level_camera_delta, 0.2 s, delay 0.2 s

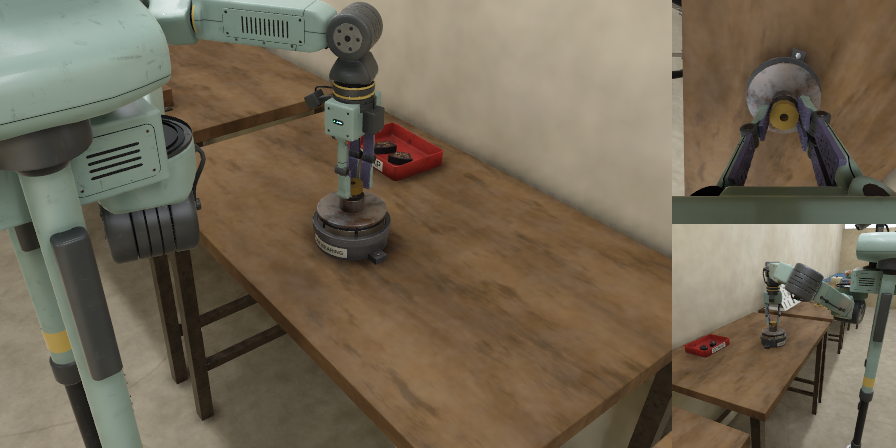R 28 527 926, 0 100 0, 56 0 83, 34. Base. Camera 1404, 0 55 83, 100 0 0

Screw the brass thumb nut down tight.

R500500500500525500466 B500500500
